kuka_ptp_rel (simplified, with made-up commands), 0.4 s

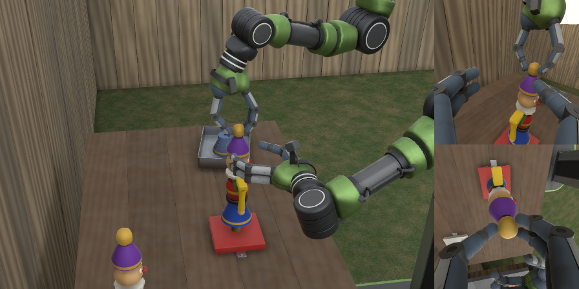R joints -23 16 92 -3 -75 -156, 557 3 328, -15 16 -98, -99 -5 14, 24, tips 0 -21 146, 12 21 147, -12 20 147. L joints 17 8 63 84 -108 -20, 549 121 327, 62 -79 0, -79 -62 0, 75, tips 0 47 145, 12 -46 147, -12 -46 147. Torso joints 836. Base. Camera 774 1148 991, -12 -84 -52, -99 14 0

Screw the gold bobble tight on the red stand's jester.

R: PTP_REL {A1 -2.59, A2 -1.34, A3 1.80, A4 -14.58, A5 -2.81, A6 25.58}
R: GRIP(3.5)
R: SET_thumb({thumb_x 0.0, thumb_y 16.6, thumb_z -8.4})
R: SET_index({index_x 0.0, index_y -17.3, index_z -6.7})
R: SET_middle({middle_x 0.0, middle_y -17.6, middle_z -6.8})
L: PTP_REL {A1 0.01, A2 -0.10, A3 0.16, A4 0.01, A5 -0.01, A6 0.04}
L: GRIP(76.4)
